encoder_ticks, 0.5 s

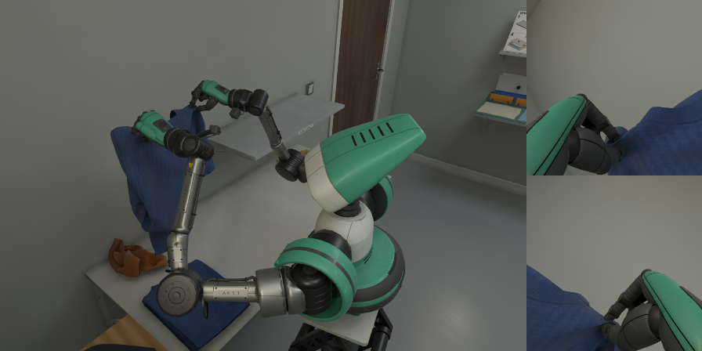R joints 80 19 -26 105 18 -80 29, 560 -103 736, 81 13 -57, 56 9 82, 0, tips 14 31 124, 18 44 123, 6 45 63, -10 43 56, -22 42 51. L joints 87 34 -37 108 26 -77 41, 551 131 736, 82 -8 -56, -56 5 -83, 0, tips 14 -34 124, 17 -50 125, 6 -45 63, -10 -43 56, -22 -42 51. Torso joints 378. Base. Camera -174 787 1170, 40 -75 -53, -89 -46 -2
2958,2264,1752,3244,2257,1135,2373,0,14,31,124,18,44,123,6,45,63,-10,43,56,-22,42,51,3036,2438,1626,3282,2348,1167,2512,0,14,-34,124,17,-50,125,6,-45,63,-10,-43,56,-22,-42,51,378,0,0,2048

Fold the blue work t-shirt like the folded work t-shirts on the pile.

2935,2314,1837,3146,2437,1268,2225,0,17,53,117,21,27,115,6,45,63,-11,42,56,-22,42,51,3125,2324,1519,3270,2211,994,2604,0,17,-56,117,21,-30,116,6,-44,63,-10,-43,56,-21,-41,52,377,0,0,2048
